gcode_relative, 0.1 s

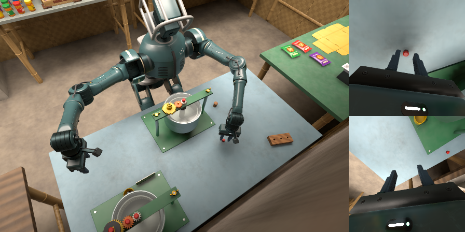R 440 -602 282, 0 -1 -100, 93 -38 0, 55. L 584 97 43, 2 -2 -100, -64 -77 0, 35. Base. Camera 839 -469 1061, -45 32 -84, 53 85 5

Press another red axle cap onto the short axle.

T1 G91 G1 X0.0 Y0.0 Z0.0 A0.0 B0.0 C0.0 S55.1
T2 G91 G1 X-0.1 Y0.3 Z-0.6
